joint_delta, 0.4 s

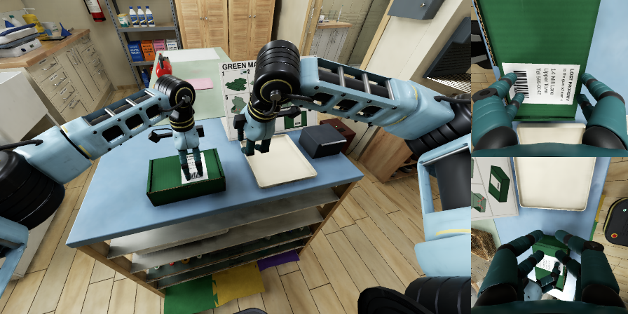R joints 102 49 -79 119 -97 95 68, 474 -149 1059, 42 1 -91, -91 -2 -42, 16, tips 19 -16 131, 19 16 131, -19 17 131, -19 -17 131. L joints 92 8 -84 65 -92 95 57, 542 10 962, 2 0 -100, 100 1 2, 94, tips 19 54 131, 19 -57 131, -19 -50 131, -19 53 131. Torso joints 651. Base. Camera 134 -22 1355, 69 -18 -70, -25 -97 0

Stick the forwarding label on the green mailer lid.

R500499500498500500498501t500500500i500500500m500500500r500500500 L497510496530495496519481t500494501i500510502m500507501r500489501 B500500500
